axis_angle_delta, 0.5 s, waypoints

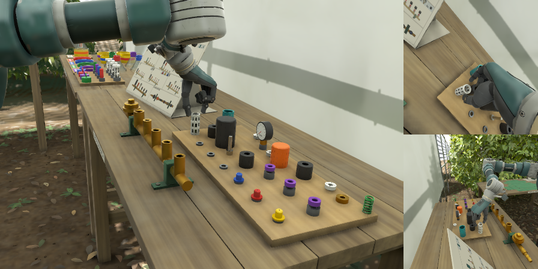R 571 30 87, -1 0 -100, 98 18 -1, 23, tips 15 21 124, 15 73 125, 6 43 75, -10 40 66, -22 39 60. Base. Camera 95 -815 369, 48 81 -34, 87 -49 4

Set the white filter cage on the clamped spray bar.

position: 0.0 0.0 -1.6; gripper: 1.2; thumb: 0.0 0.8 0.0; index: 0.0 -0.7 0.0; middle: 0.0 0.0 0.0; ring: 0.0 0.0 0.0; little: 0.0 0.0 0.0
